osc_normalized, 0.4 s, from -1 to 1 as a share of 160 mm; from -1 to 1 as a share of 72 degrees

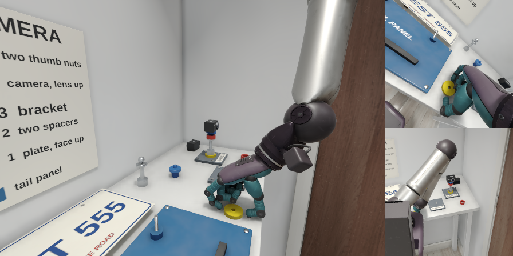R 359 -51 -3, 0 0 -100, 97 25 0, 30, tips 16 16 107, 16 79 108, 6 44 74, -10 40 66, -21 39 60. Base. Camera 241 272 259, 56 -80 -22, -82 -58 1

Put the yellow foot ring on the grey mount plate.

[0.000, -0.005, -0.018, 0.000, 0.000, 0.000, 0.55, 0.002, 0.038, -0.006, 0.007, -0.046, 0.000, 0.000, 0.000, 0.000, 0.000, 0.000, 0.000, 0.000, 0.000, 0.000, 0.000, 0.000, 0.000]
